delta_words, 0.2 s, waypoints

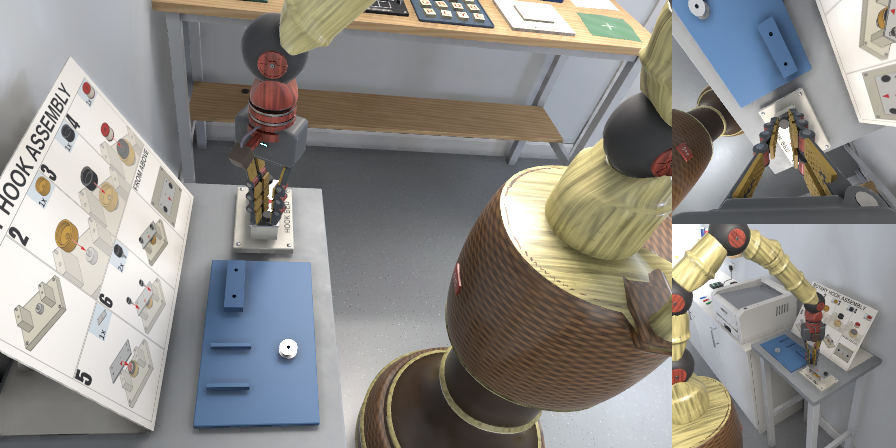R -32 582 583, 1 100 0, -93 1 37, 16. Camera 658, 10 71 69, 99 -13 0

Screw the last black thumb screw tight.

R left 1 away 1 cw 29 open 10
